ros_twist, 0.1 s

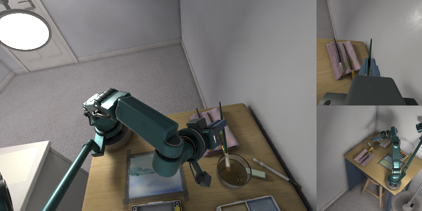R 397 -156 956, 66 56 -51, 75 -41 52, 6. Camera 265 -400 1350, -7 66 -75, 98 -8 -16

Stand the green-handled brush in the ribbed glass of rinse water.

twist: {linear: {x: 0.043, y: -0.048, z: 0.034}, angular: {x: 0.38, y: -0.10, z: -0.61}}
gripper: {position: 0.000}
